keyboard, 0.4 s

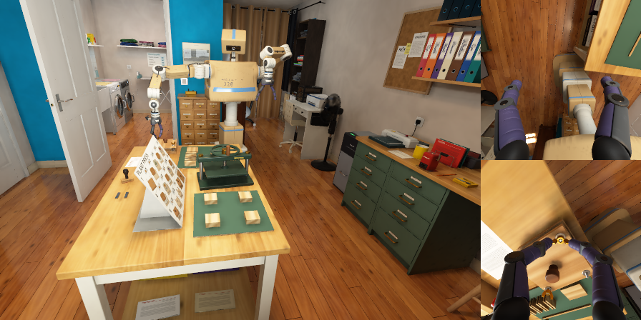R -578 572 1611, 0 100 1, 41 -1 91, 25, tips 0 -22 146, 0 20 146. L 199 281 1700, 0 100 0, -94 0 -34, 126, tips 0 75 146, 0 -74 147. Base. Camera 1464, 2 41 91, 100 -5 0

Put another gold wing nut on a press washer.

R> d1 r1 e7 z11 thumb 0 -15 3 index 0 20 5
